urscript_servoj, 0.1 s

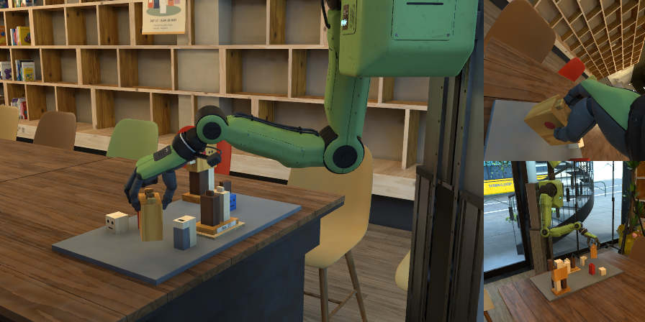R joints -5 12 114 -62 -11, 480 -248 141, 17 -31 -93, 97 20 11, 39, tips 15 19 124, 24 73 125, 6 73 125, -10 43 56. Torso joints 769. Base. Camera 380 850 470, -9 -97 -21, -100 9 0
servoj([-0.0935, 0.2073, 1.9818, -1.0815, -0.1975])
rq_move(152)
set_thumb([0.015, 0.019, 0.124])
set_index([0.024, 0.073, 0.125])
set_middle([0.006, 0.073, 0.125])
set_ring([-0.010, 0.043, 0.056])
set_torso([0.769])
set_base([0.000, 0.000, 0.0000])

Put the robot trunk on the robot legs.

servoj([-0.0918, 0.2196, 1.9908, -1.0905, -0.1795])
rq_move(190)
set_thumb([0.017, 0.040, 0.120])
set_index([0.023, 0.063, 0.123])
set_middle([0.006, 0.063, 0.122])
set_ring([-0.010, 0.042, 0.056])
set_base([0.000, 0.000, -0.0003])
